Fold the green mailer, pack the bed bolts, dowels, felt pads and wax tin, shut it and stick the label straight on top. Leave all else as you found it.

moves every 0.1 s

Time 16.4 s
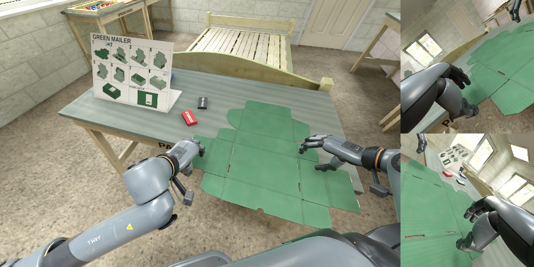C548 R588614324483595526448469580051t517513624i527580625m506581624r484581621e586604213 L490613320514595527457531415051t517487624i527420625m506419624r484420621e400607242 E485548

R501499499 B465502419
B466502422
R499500500 B468502427
B472502436
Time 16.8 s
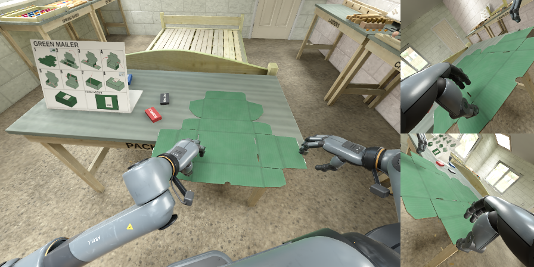C548 R588614324483595526448469580051t517513624i527580625m506581624r484581621e585604217 L490613320514595527457531415051t517487624i527420625m506419624r484420621e398607242 E485548

L499500500 B477502447
R499500501 B483501461
B490501477
R498500502 L498501501500500500500
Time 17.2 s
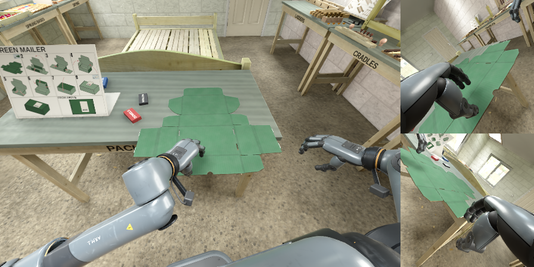C548 R587614324483595526448469580051t517513624i527580625m506581624r484581621e586604215 L489613320514595528457531415051t517487624i527420625m506419624r484420621e399607243 E485548

R498500503
hold
L499500500
R500500499
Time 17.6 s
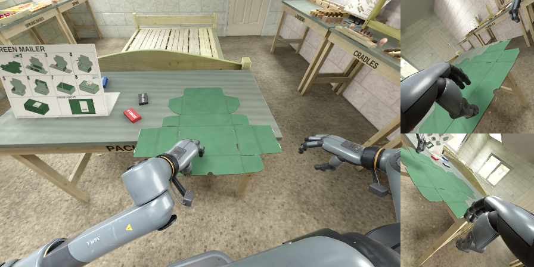C548 R587614324483595526448469580051t517513624i527580625m506581624r484581621e586604214 L489613320514595528457531415051t517487624i527420625m506419624r484420621e399607242 E485548

hold
hold
hold
hold
Le503503498 B500500500
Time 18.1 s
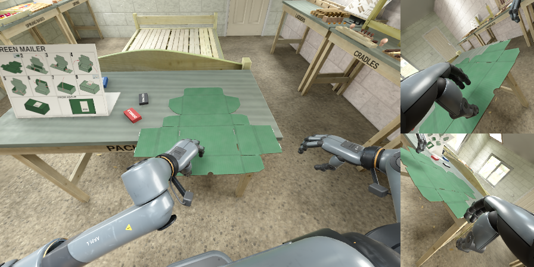C548 R587614324483595526448469580051t517513624i527580625m506581624r484581621e586604214 L489613320514595528457531415051t517487624i527420625m506419624r484420621e399607242 E485548

Le515514488
Le529524479
L500500500e537527475
L499500500e540524474
